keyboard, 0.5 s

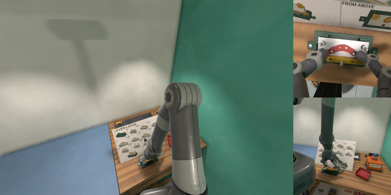R 18 845 392, -13 97 21, 89 1 46, 58, tips 0 -41 176, 30 121 160, 0 40 178, -30 119 162. Base. Camera 909, 0 56 83, 100 0 0

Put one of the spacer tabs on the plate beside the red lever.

> r26 k2 l2 middle 0 -2 0 ring 0 1 0
